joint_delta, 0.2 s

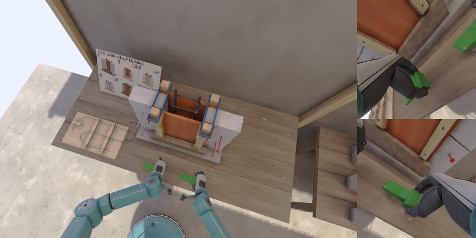R joints 36 24 -57 87 10 -58 63, 514 -103 81, 1 16 -99, 100 -5 0, 43, tips 15 16 125, 21 75 125, 4 75 126. L joints 41 17 -64 81 2 -74 61, 517 111 81, -1 16 -99, -100 -6 0, 44, tips 16 -14 124, 20 -72 125, 4 -73 125. Torso joints 336. Base. Camera 423 -6 1203, 35 9 -93, 30 -95 2

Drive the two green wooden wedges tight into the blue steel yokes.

R504506495523487487491485t504538488i499475493m500484496 L493511512531491487518485t502460488i500526492m501514496
